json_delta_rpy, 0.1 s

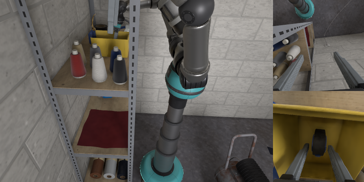R 405 -335 637, 21 -2 -98, 2 100 -2, 50. L 333 193 908, 11 2 -99, 2 100 2, 80. Camera 246 769 1079, 0 -80 -61, -100 -3 4

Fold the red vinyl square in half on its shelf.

{"right": {"position": {"x": -6.0, "y": 1.0, "z": 23.0}, "rotation": {"roll": 0.2, "pitch": 0.3, "yaw": -0.5}}, "left": {"position": {"x": -5.4, "y": 10.5, "z": 0.4}, "rotation": {"roll": -0.3, "pitch": -3.7, "yaw": 1.3}}}
